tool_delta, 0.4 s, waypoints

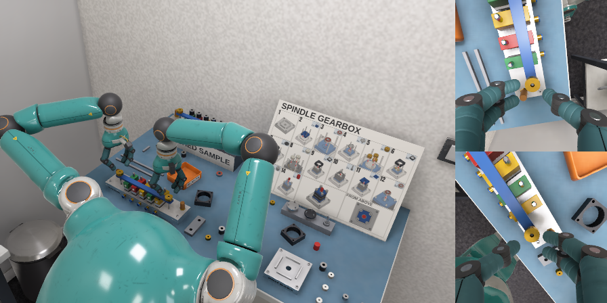R -132 894 926, 0 100 0, 87 0 48, 28, tips 0 -23 145, 12 23 147, -12 22 147. L -311 893 1039, 1 100 0, -71 1 -70, 29, tips 0 23 146, 12 -22 147, -12 -23 146. Base. Camera 1014, 4 62 79, 100 -7 0

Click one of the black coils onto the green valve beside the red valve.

R442545482500500500500t500501500i500499500m500500499 L500467486500499436499t500500500i500500500m500501500 B500500500
